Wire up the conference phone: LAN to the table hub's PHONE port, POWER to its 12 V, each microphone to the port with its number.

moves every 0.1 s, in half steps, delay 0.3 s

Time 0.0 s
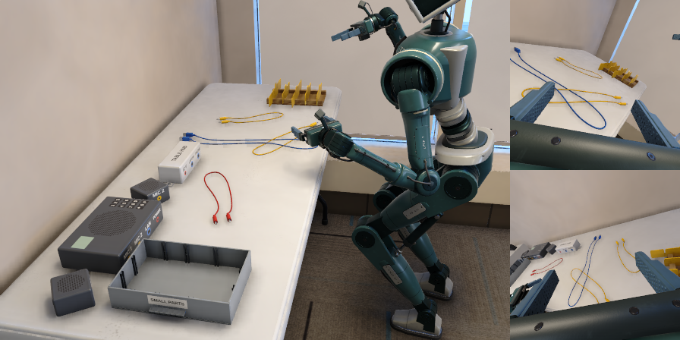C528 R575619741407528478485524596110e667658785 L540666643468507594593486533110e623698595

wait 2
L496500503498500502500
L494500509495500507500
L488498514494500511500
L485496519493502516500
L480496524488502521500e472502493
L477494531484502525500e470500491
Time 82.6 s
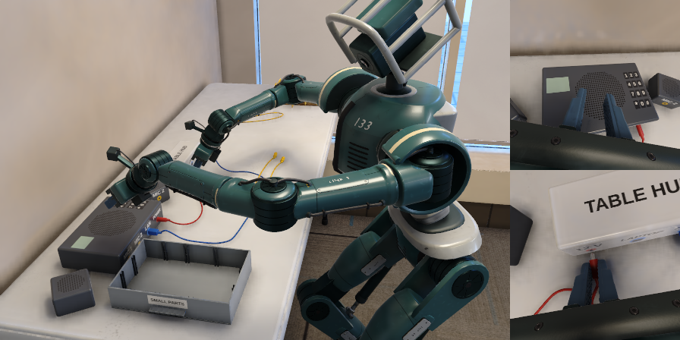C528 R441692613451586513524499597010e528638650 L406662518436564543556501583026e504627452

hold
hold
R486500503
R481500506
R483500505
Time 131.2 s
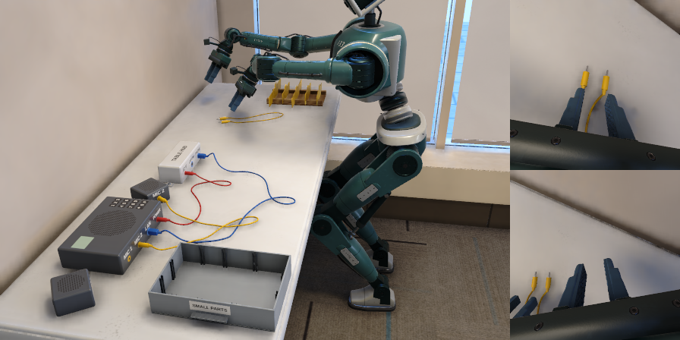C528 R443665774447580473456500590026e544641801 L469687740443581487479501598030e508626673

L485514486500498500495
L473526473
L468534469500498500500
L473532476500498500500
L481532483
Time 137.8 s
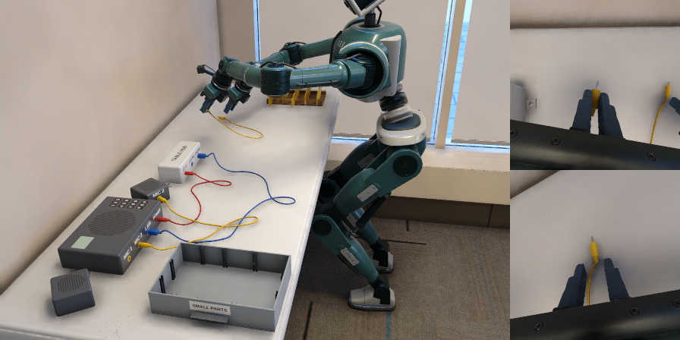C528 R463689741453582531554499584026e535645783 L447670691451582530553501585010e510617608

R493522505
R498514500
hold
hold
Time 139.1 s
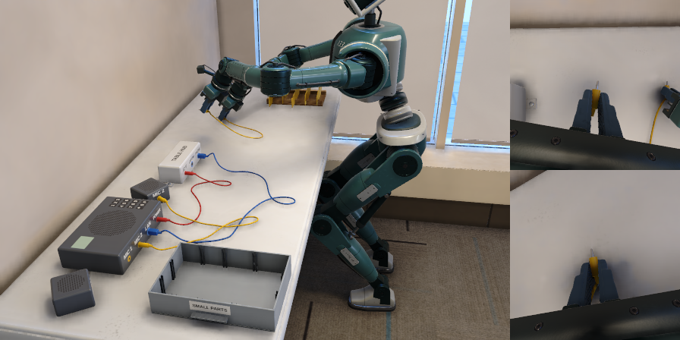C528 R458697744452582530554500584011e535648782 L447670691451582530553501585010e510617608

R498414500 L502396502e505452505
R500410500 L502404502e505460505
R498408500 L500442500e503478504
R498408500 Le501488504
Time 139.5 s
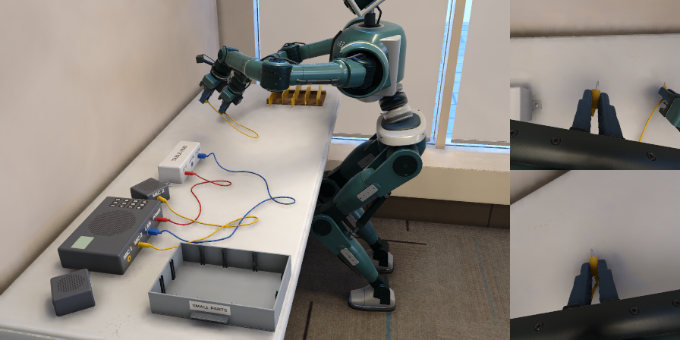C528 R458688745453582531554499584010e535645783 L447658691451582530553501585010e511613608

R498410498
R498410498 L500500500
R498408500
R498414500
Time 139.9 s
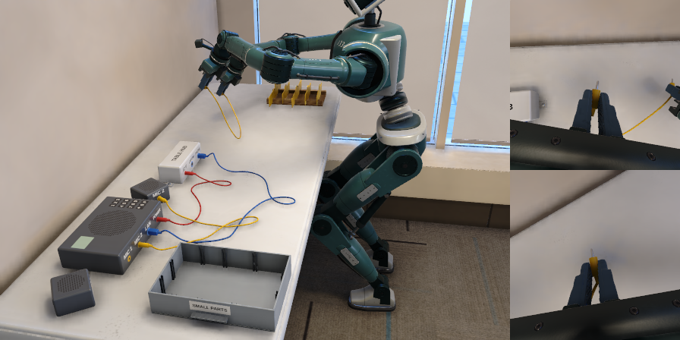C528 R458665745453583531554499584010e532633783 L447647691451582530553501585010e512607609

R500448500
R500484500
hold
hold
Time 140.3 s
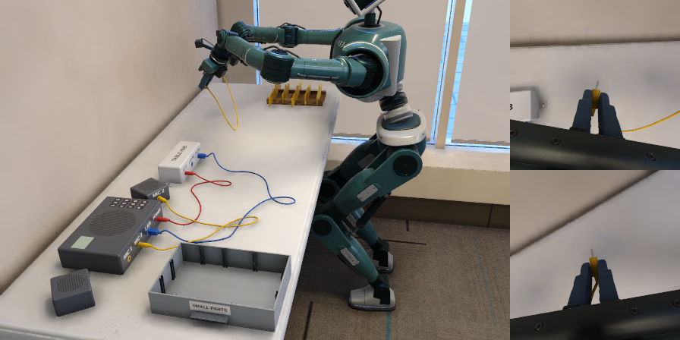C528 R458648745453583531554499584010e531624782 L447647691451582530553501585010e512606609

hold
B500501500
R500500500 B500503500
B500506501
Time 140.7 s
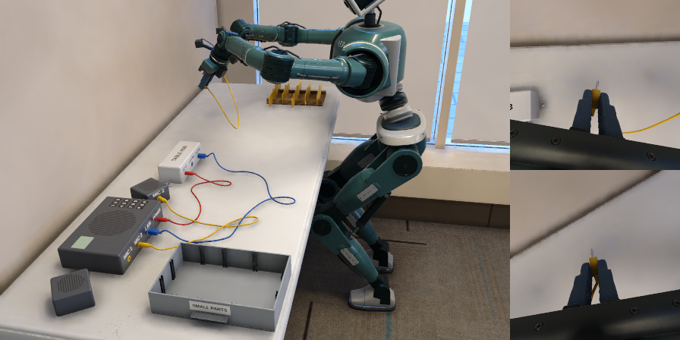C528 R457648745453582531554499584010e531624782 L447647691451582530553501585010e512607609

B500509501
B500512502
B500514502
B500517502
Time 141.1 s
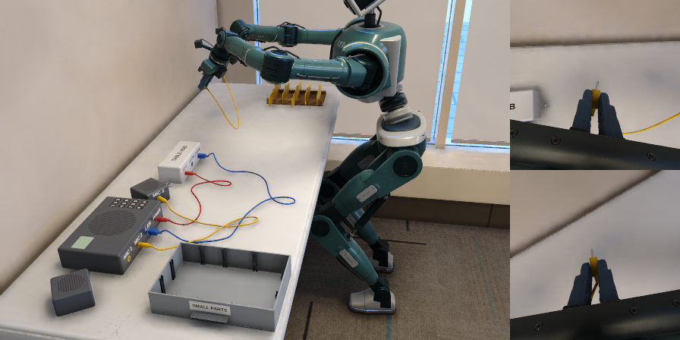C528 R457648743453583531554499584010e531624780 L447647689451582530553501585010e512607607

B500521502
B500523503
B500525504
B500527504
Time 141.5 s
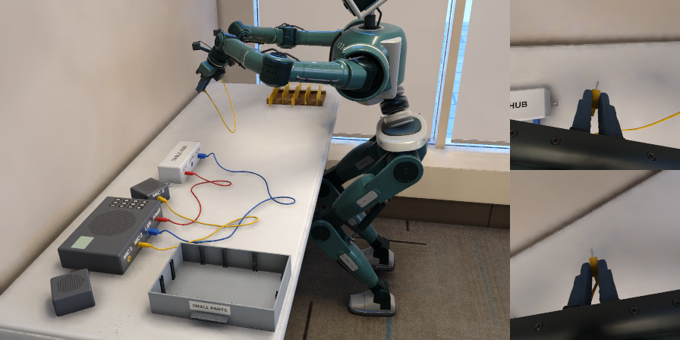C528 R455648734452582531553499585010e528624771 L445647680450582529552501585010e510607598

B499530503
B499532504
B500533504
B500535504
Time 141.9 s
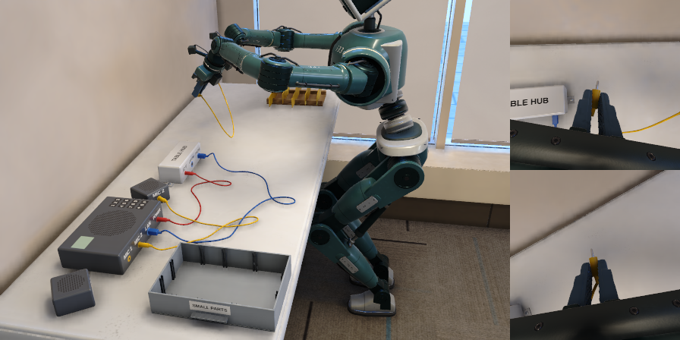C528 R452648722452582530552499585010e526624762 L443647668450582529551501586010e509607589

B500536505
B500537505
B500538505
B499539505
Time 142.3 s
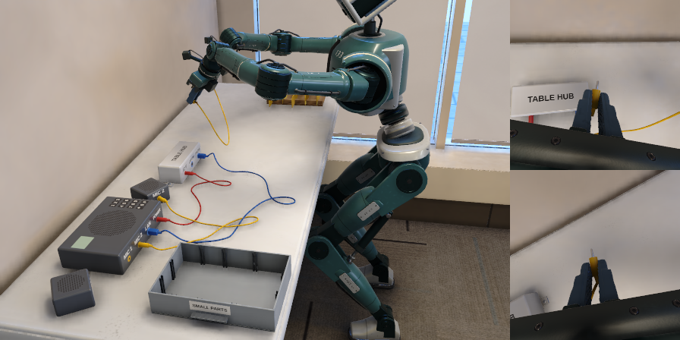C528 R448648703452582529551499586010e521624742 L440647649450582528550501587010e507607569

B499539505
B500538505
B500538505
B500538505
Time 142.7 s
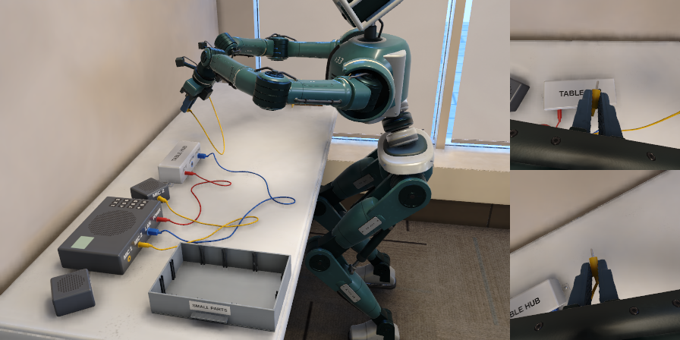C528 R445648684451582529550499587010e517624724 L437647630449582528549501587010e506607551

B500538504
B500536504
B499535505
B499534505
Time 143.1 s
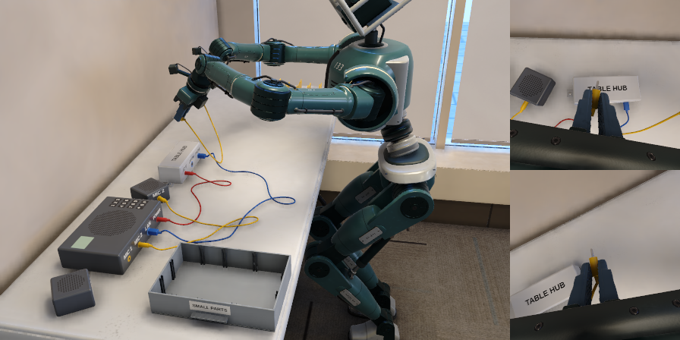C528 R442648667451582528549499587010e514624711 L435647613449582527548501588010e505607537

B500532504
B500530503
B500528503
B500526503
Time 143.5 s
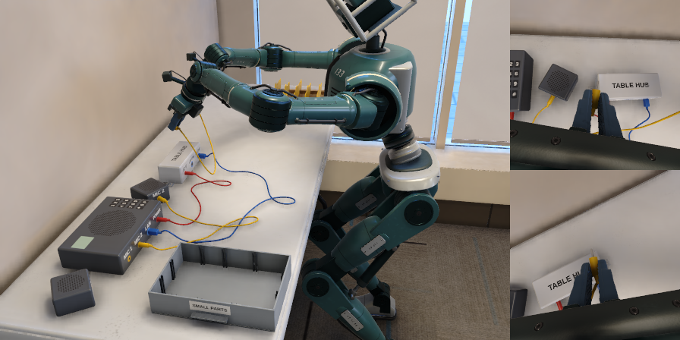C528 R439648650451582528547499588010e510624694 L433647596449582526546501589010e504607521

B500523503
B500521503
B500518503
B500515502
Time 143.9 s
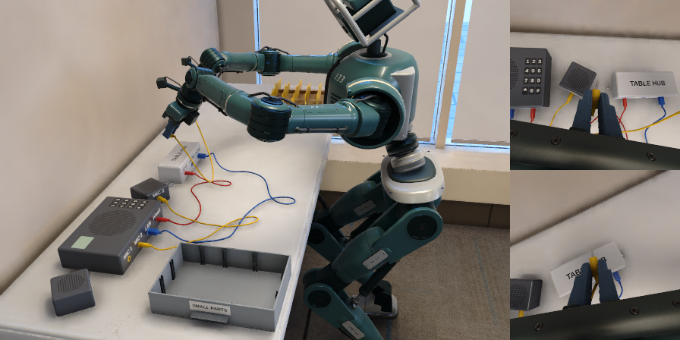C528 R437648637450582527547499588010e508624681 L432647582448582526546501589010e503607507

B500512501
B500509501
B500506501
B500503501
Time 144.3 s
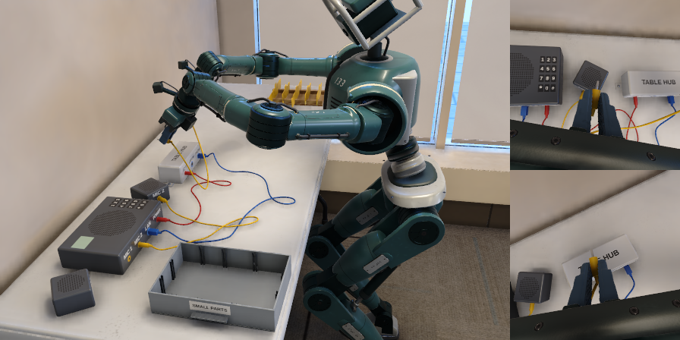C528 R436648628450582527546499589010e506624672 L431647574448582525545501589010e503607499

B500502500
B500503500
B500506501
B501510502
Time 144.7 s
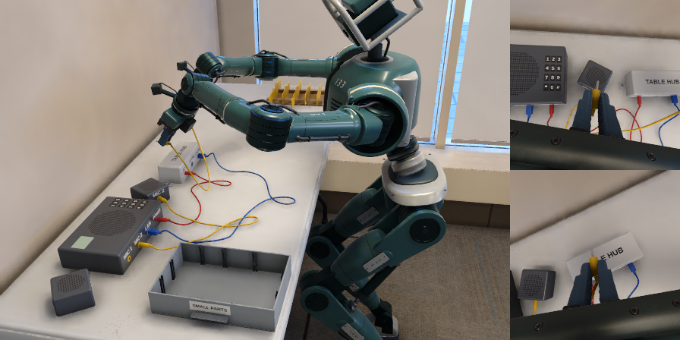C528 R435648626450582526546499589010e505624669 L430647571448582525545501589010e502607495

B501513502
B501516502
B502519502
B502521502
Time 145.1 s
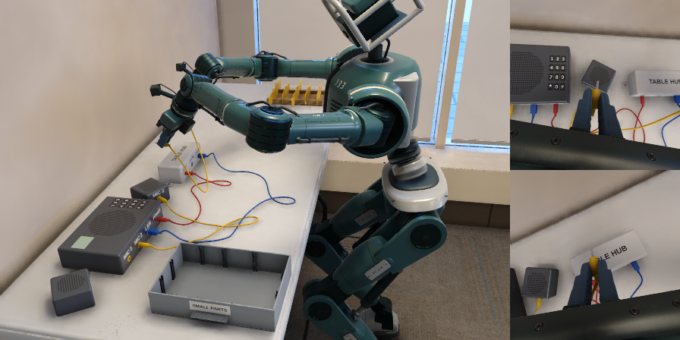C528 R435648622450582526545499589010e505624667 L430647568448582525544501590010e502607493

B502524503
B502526504
B503528504
B503530504
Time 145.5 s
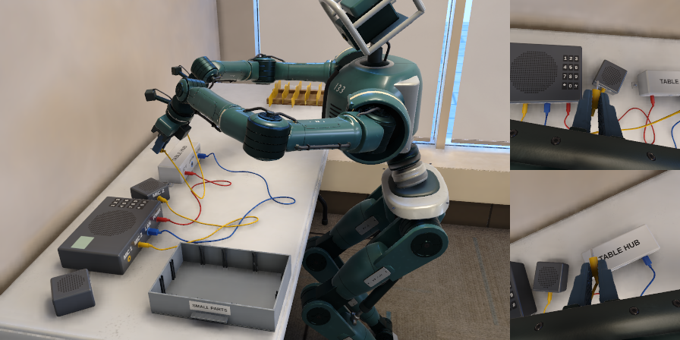C528 R433648613450583526545499589010e503624658 L428647558448582525544501590010e501606485

B503532504
B503534504
B503535504
B503536505
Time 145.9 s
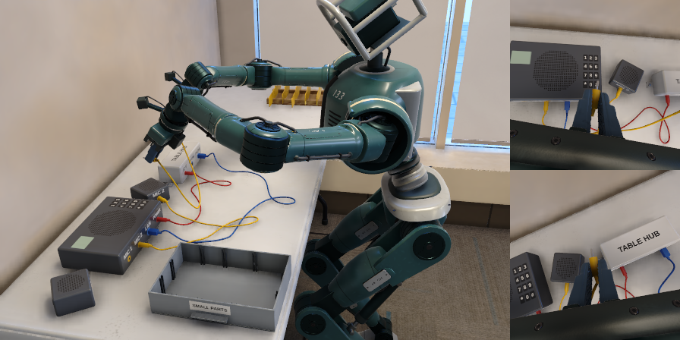C528 R429648596449582525544499590010e498624641 L426647541448582524543501591010e499607467

B504538505
B504539505
B504538505
B503538505
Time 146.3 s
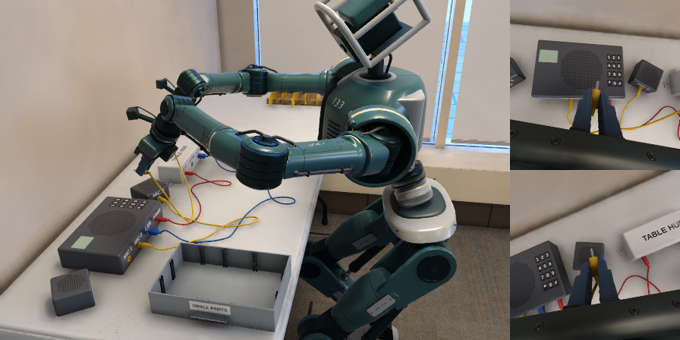C528 R426648580449582525542499591010e495624629 L423647526447582523541501591010e498607455

B503539505
B503539505
B504538505
B504536505
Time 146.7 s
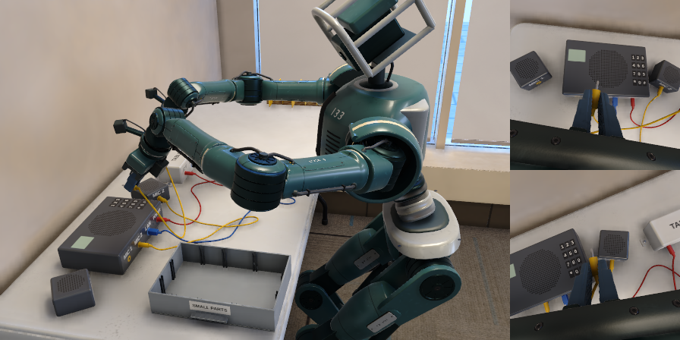C528 R423648561449583524541499591010e491624611 L421647506447582522540501592010e497607437

B503535505
B503534504
B503532504
B503531504
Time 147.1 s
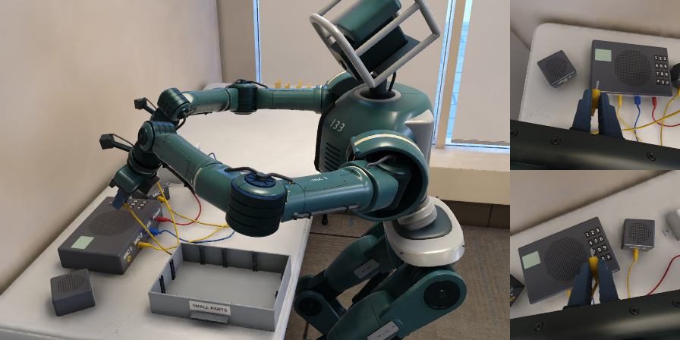C528 R419648542448582523540499592010e487624593 L418647487447582522539501592010e495607419

B502529504
B502527503
B502524503
B502522503
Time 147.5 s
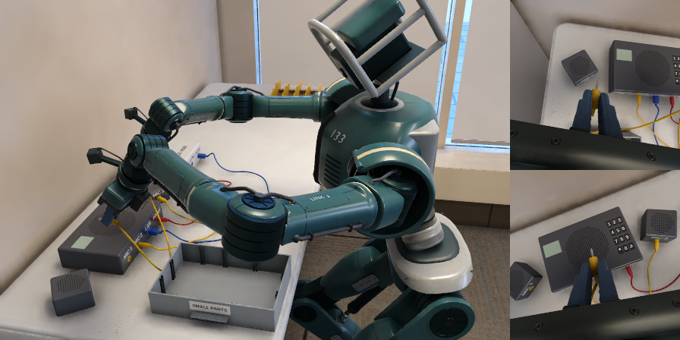C528 R417648524448582522538499592010e483624574 L416647470446582521537501593010e494607400

B502519503
B502516502
B502513501
B501510501
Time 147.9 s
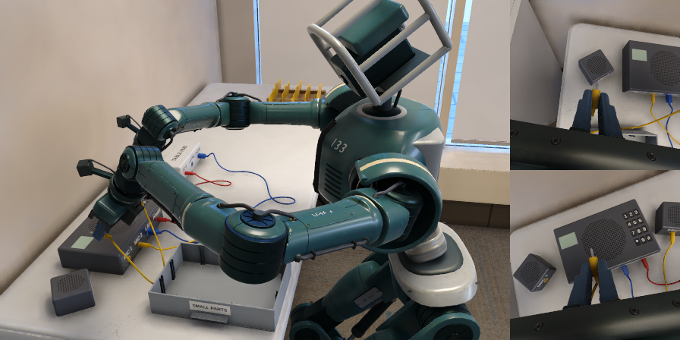C528 R416648514448582522538499593010e482624565 L416647460446582520537501593010e494607392

B500507501
B500504501
hold
hold
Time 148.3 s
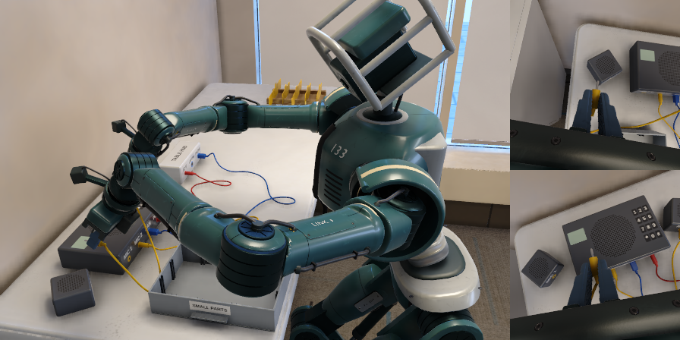C528 R415648508448582522537499593010e480624559 L415647453446582520536501593010e494607385

hold
hold
hold
hold
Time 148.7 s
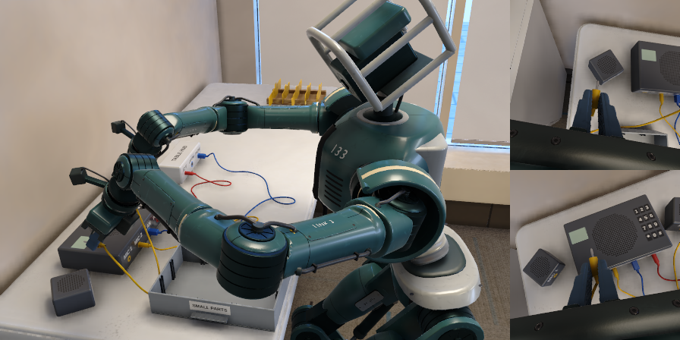C528 R415648508448582522537499593010e480624558 L415647453446582520536501593010e494607384

R506512466500486500500 L464514517512506498500
R512526435500470500500 L431532533524512496500
R512536424500464500500 L421548537529514495500
R512538433500464498500 L429554534529514495500
R510546443500464498500 L444566529529512493500
R508556454498464500500 L457580522529512493500
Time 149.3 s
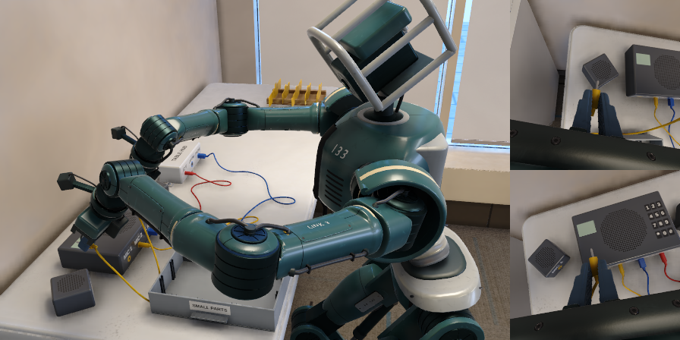C528 R416652498445582514523499597010e480626555 L405652457450580532541489590010e488613390

R508562464498466500500 L467586518527512493500
R507568472500466500500 L474582515525510493500
R506572477500464500500 L483552509515506495500
R506574477498464498500 L494518503
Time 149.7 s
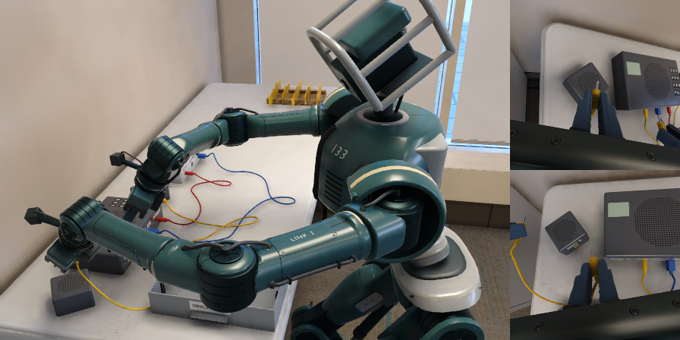C528 R418663486444583499496499600010e480633554 L394668463459574554548468581010e483629399

R508572476498466498500
R507566480500468500500
R504540489500480500500
R501514496
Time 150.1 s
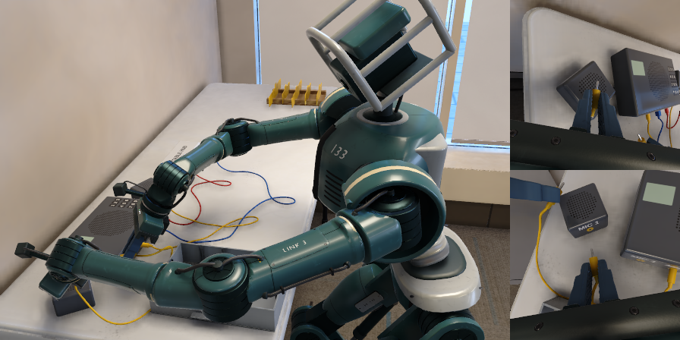C528 R419677482446583485473499596010e482639557 L392677465464570562550459576010e482634404

hold
R502500500500500500500 L500500500
hold
R496500503 L496502503
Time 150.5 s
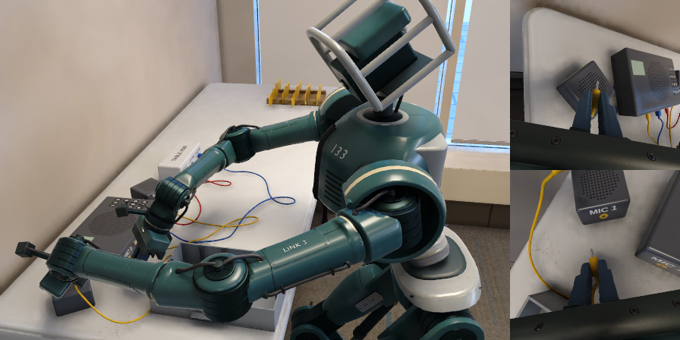C528 R420686479449583477459500591010e483644558 L392677465464570562550459576010e482634403

R479508506500502500500 L481510518502504500500
R461516509500504500500 L469522532502506500500
R455520510500504500500 L477536529500504500500
R455516508 L488542512
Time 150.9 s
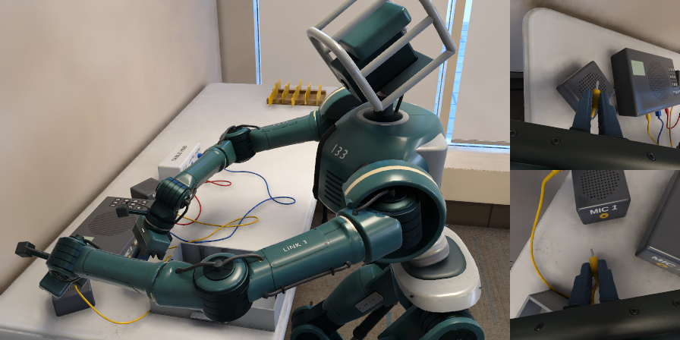C528 R419687479449583477459500591010e483644557 L391677466464570562551459576010e480635407

R461514499500502500500 L498540502
R469514496 L504538499
R483510495 L508550499
L510566498
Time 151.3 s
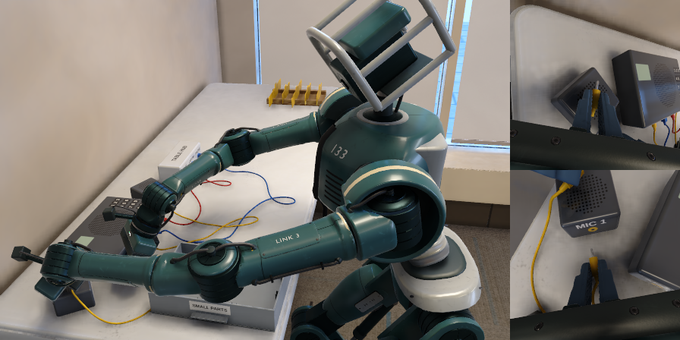C528 R411690481449583478461500592010e483644554 L387684470466570563553458574010e478637418

L510568498
R496506501500500500500
R494508499500500498500 L494508499500500498500
hold
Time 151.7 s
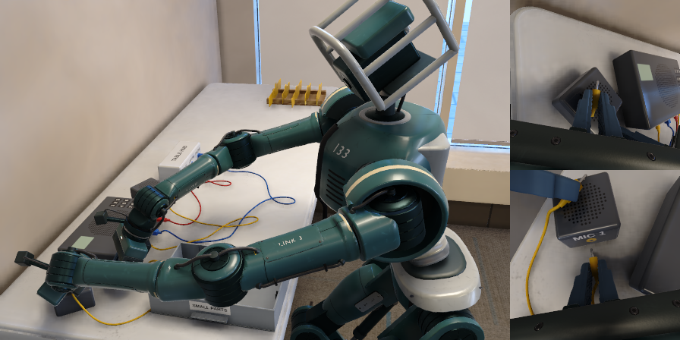C528 R407691480448583479461499592010e482645550 L387684470463566565554459573010e479640416

hold
hold
hold
hold
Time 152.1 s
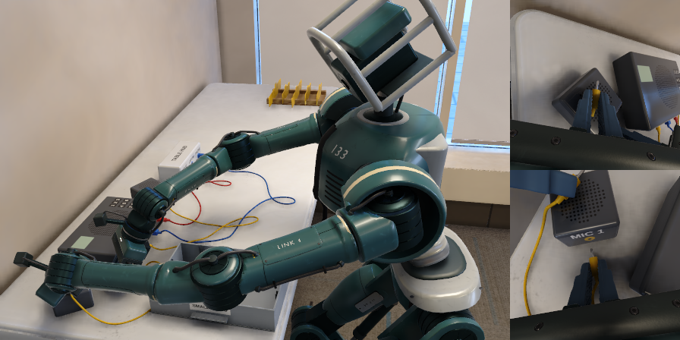C528 R406693480449583479462500592010e482645550 L386684470462565566555458573010e479640416

hold
R496500501500504502500 L503510504496504491500
R492498499501506504500 L503512506493508485500
R492498499 L507524505
L509540504
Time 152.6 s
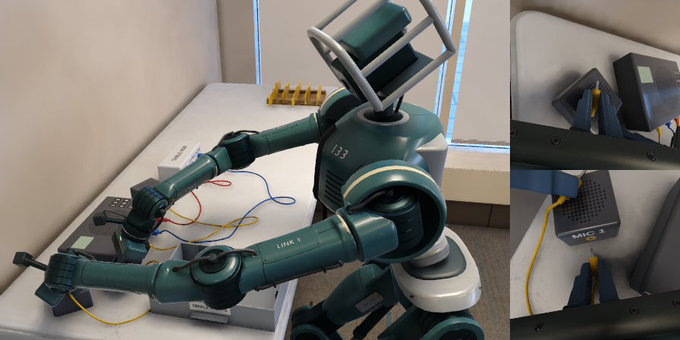C528 R406692480448583479462500592010e482645549 L386684470463566565554458573010e478639419

L513556502499502496500
L514570501
L514574501
L494510499500500498500
